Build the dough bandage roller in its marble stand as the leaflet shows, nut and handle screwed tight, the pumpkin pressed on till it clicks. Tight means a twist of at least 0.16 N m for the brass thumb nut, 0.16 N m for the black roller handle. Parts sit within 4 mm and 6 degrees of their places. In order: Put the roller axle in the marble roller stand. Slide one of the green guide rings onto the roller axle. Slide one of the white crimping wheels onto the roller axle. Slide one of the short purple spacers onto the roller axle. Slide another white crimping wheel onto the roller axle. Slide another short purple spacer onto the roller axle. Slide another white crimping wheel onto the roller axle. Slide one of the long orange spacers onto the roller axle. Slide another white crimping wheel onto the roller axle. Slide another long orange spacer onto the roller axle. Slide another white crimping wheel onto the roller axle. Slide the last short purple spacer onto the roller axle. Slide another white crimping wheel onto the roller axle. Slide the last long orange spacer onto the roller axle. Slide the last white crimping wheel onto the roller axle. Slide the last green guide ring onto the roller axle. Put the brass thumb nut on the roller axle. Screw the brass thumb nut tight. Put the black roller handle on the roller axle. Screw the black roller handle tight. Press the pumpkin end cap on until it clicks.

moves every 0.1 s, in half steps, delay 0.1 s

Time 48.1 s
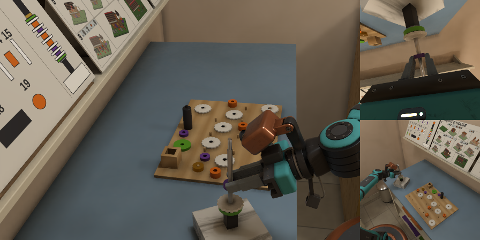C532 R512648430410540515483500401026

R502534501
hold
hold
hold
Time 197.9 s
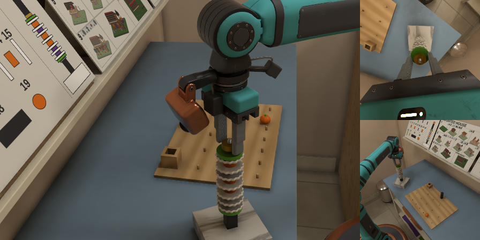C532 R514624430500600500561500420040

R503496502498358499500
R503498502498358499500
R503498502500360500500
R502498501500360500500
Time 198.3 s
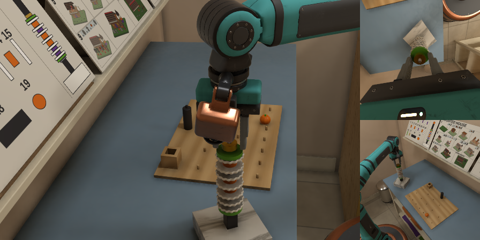C532 R514624430500600500600500490040

R502496501500358500500
R502496501500358500500
R502498501500358500500
R503498502500358500500
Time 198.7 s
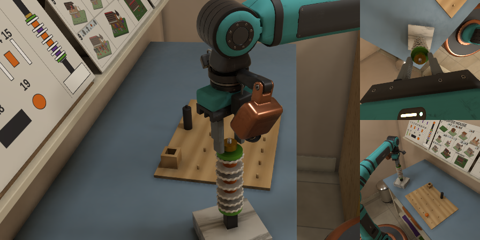C532 R513623430500600500575500566040

R503498502500358500500
R502496501500366500500
R502496501500404500500
hold
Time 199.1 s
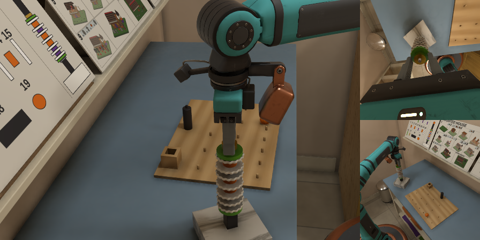C532 R514623430500600499505501600040

hold
R503498502500496500460
hold
hold
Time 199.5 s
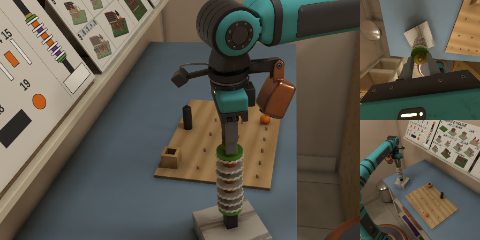C532 R514623430500600500491500600029

hold
R502498501500508500500
R502498501500546500500
R502498501500590500500
R502498501500626500500
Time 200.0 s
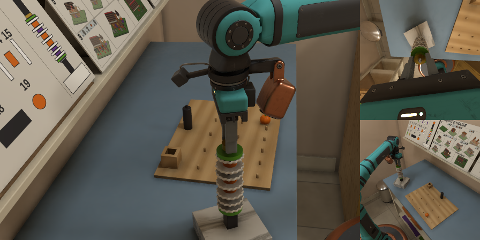C532 R514623430500600500496500600028

R503498502500638500500
R503498502500642500500
R503498502500642500500
R503498502500642500500
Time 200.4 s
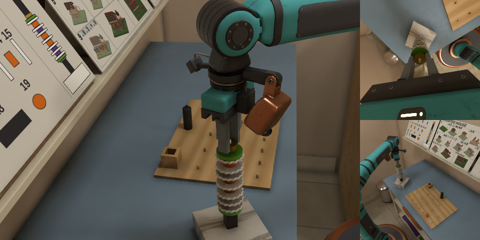C532 R513623430500600500565500576029

R502498501500642500500
R502498501500642500500
R502498501500642500500
R503498502500642500500
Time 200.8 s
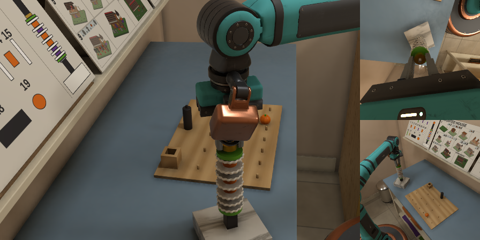C532 R513623430500600500600500503029

R503498502500642500500
R503498502500642500500
R503498502500642500500
R502498501500642500500
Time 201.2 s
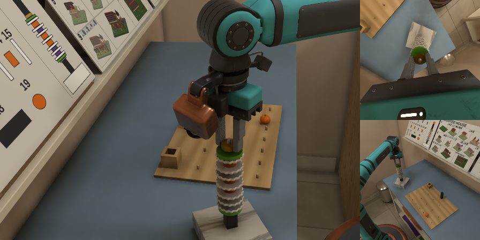C532 R513624430500600500570500429029

R502498501500642500500
R502498501500642500500
R503498499500642500500
R504498500500642500500
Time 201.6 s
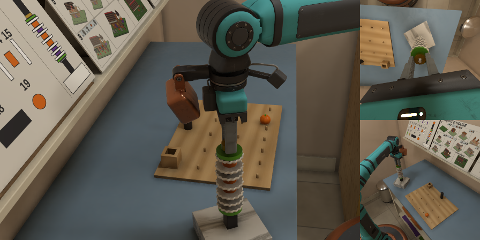C532 R513624430500600500496500400029

R503498502500642500500
R503498502499642502500
R502498501500642500500
R502498501500642500500
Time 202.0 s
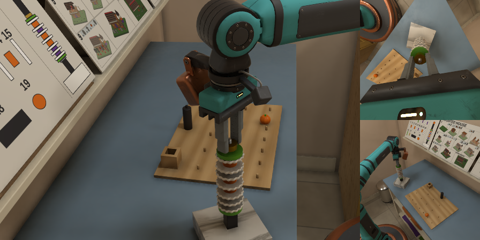C532 R514624430500600500424500435029

R502498501500642500500
R502498501500642500500
R502498501500642500500
R502498501500642500500
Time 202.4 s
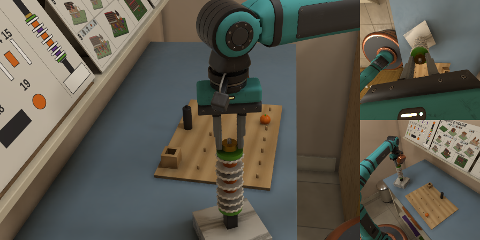C532 R514624430500600500401500511029

R502498501500634500500
R503498502500596500500
R503498502500552500500
hold
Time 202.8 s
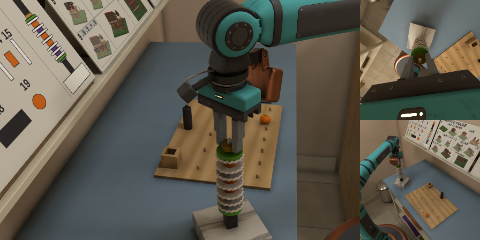C532 R514624430501600500436500577028

hold
R502498501
hold
R502498501500500500514
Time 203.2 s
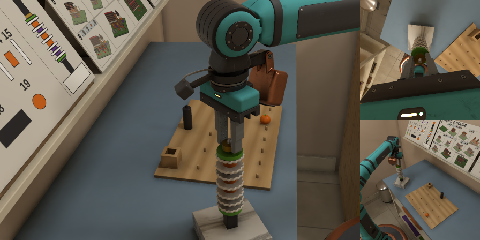C532 R514624430500600500442500582028

R502498501500500500511
hold
hold
R503498502500476500500
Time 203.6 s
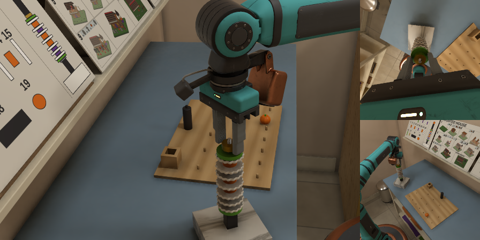C532 R513624430501600500442500582039

R503498502500432500500
R503498502500390500500
R502498501499366502500
R502498501499360502500
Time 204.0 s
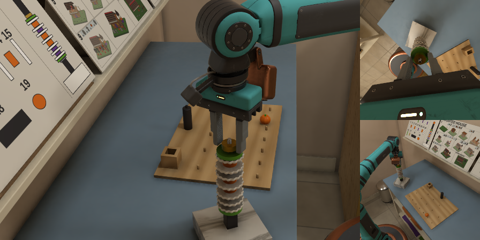C532 R514624430501600500415501553039

R502498501499358502500
R503496502502358501500
R503496502502358501500
R503496502500358500500
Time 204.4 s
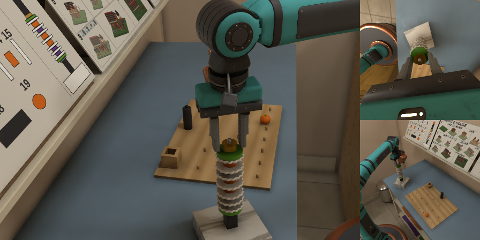C532 R513624430500600500403500474039

R502498501500358500500
R502498501500358500500
R502498501499358502500
R503498502499358502500
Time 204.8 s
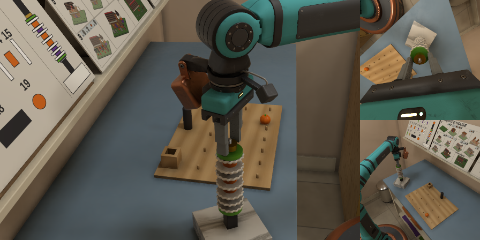C532 R513624430500600501454501411039

R503498502499358502500
R503498502500358500500
R502496501500358500500
R502496501500358500500
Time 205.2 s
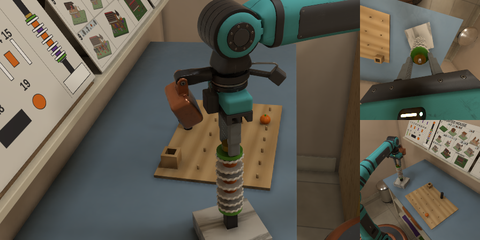C532 R514624430500600500533500406039

R502496501500358500500
R503498502500358500500
R503498502500358500500
R503498502498358499500
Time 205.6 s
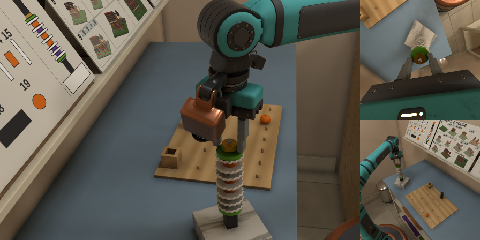C532 R514624430499600500592501461039

R502498501500360500500
R502498501500360500500
R502498501500358500500
R503496502501358498500
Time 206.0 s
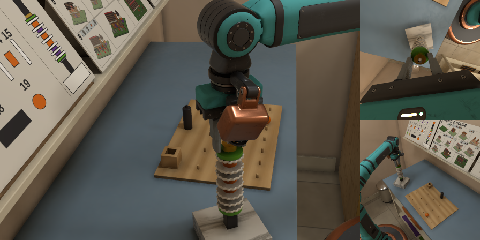C532 R513624430499600500592501540039

R503496502501358498500
R502498501500358500500
R502498501500358500500
R502498501500382500500
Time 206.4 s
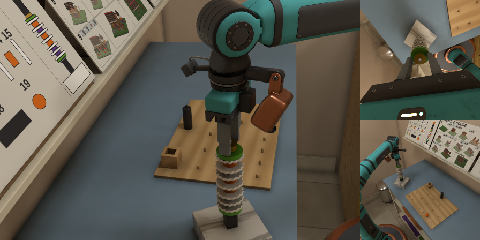C532 R514624430500600500533500594039

R503498502500426500500
hold
hold
R502496501500500500460
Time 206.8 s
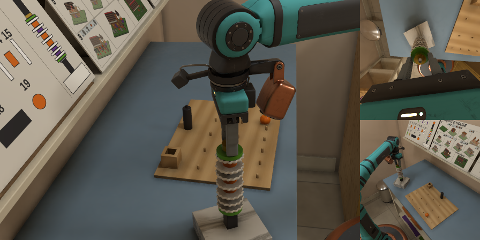C532 R514624430500600500490500600039

hold
hold
hold
R503498502500524500500
R503498502500568500500
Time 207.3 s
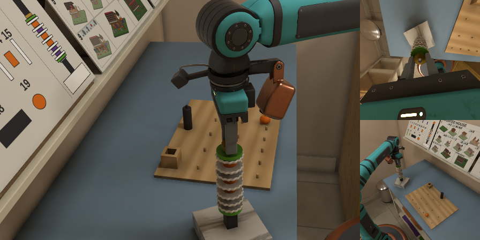C532 R514624430501600500491500600029

R502498501500610500500
R502498501500634500500
R502498501500640500500
R503498502500642500500
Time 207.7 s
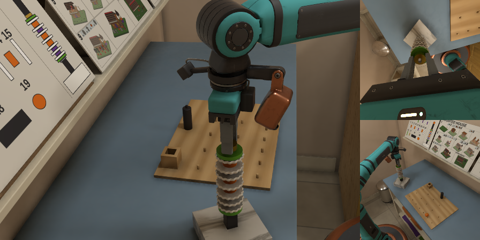C532 R514624430500600500539500592029

R503498502500642500500
R503498502500642500500
R503498502500642500500
R503498502500642500500
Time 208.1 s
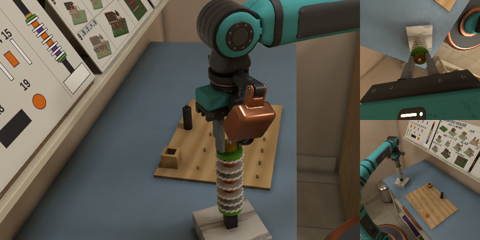C532 R514624430500600500594500534029

R502498501500642500500
R502498501500642500500
R502498501500642500500
R503498502500642500500
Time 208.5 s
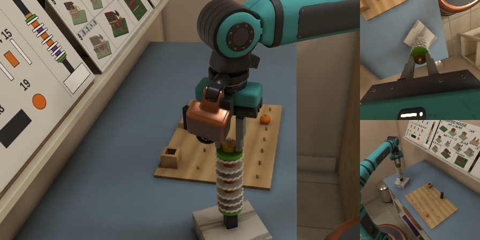C532 R513624430500600500589500454029

R503498502500642500500
R503498502500642500500
R503498502500642500500
R502498501500642500500
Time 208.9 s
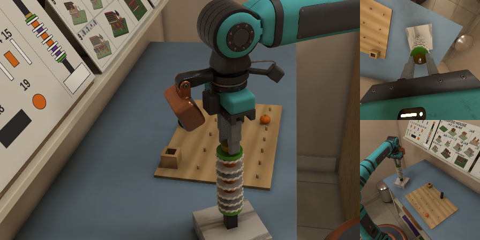C532 R513624430500600500527500404029

R502498501500642500500
R502498501500642500500
R502498501500642500500
R504498500500642500500
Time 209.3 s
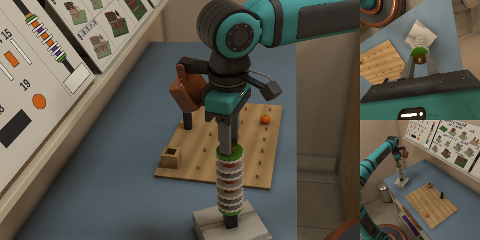C532 R513624430500600500447500415029

R503498499500642500500
R502498501499642502500
R502498501500642500500
R502498501500642500500
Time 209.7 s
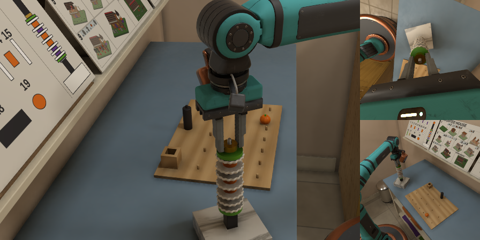C532 R514624430500600501402500481029

R502498501500642500500
R502498501499642502500
R502498501499618502500
R502498501500574500500
